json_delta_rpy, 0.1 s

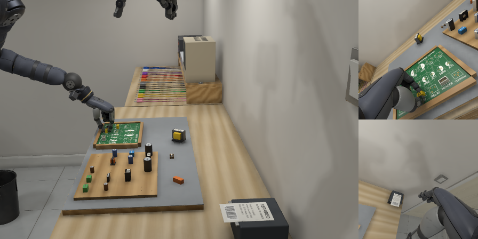R 591 12 528, 0 0 -100, 100 0 0, 96, tips 15 -12 123, 21 106 124, 4 106 125, -13 107 122, -28 104 102. L 215 524 46, 4 2 -100, -94 -34 -5, 0, tips 15 -36 125, 16 -58 126, 7 -44 66, -10 -41 60, -21 -40 54. Camera 878 -753 585, -26 91 -34, 96 27 -2

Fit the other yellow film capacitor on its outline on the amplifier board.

{"left": {"grip": 0.05, "thumb": {"thumb_x": 0.3, "thumb_y": 3.1, "thumb_z": 0.1}, "index": {"index_x": 0.0, "index_y": -1.4, "index_z": 0.1}}}
